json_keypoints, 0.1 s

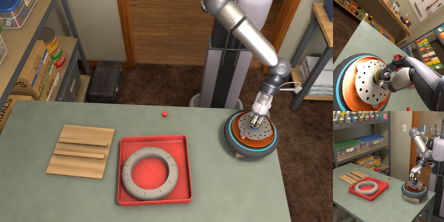R 567 -4 164, -1 0 -100, 87 -50 -1, 27, tips 13 20 104, 20 60 105, 5 60 105, -9 34 50. Base. Camera 1128 -301 984, -58 -3 -81, -5 100 0
{"arm": {"points": [567.3, -3.8, 283.9, 546.3, 8.2, 164.1, 587.2, -15.3, 163.8], "thumb": [12.8, 20.1, 104.4], "index": [19.9, 60.0, 105.3], "middle": [4.7, 59.9, 105.1], "ring": [-8.6, 34.0, 49.9]}, "base": [0.0, 0.0, 0.000]}

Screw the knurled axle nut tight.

{"arm": {"points": [567.1, -3.8, 284.3, 560.8, 11.3, 164.3, 573.2, -18.9, 164.3], "thumb": [13.4, 33.6, 101.3], "index": [19.3, 55.6, 104.2], "middle": [4.8, 53.8, 103.1], "ring": [-8.6, 35.0, 48.5]}, "base": [0.1, -0.2, 0.000]}
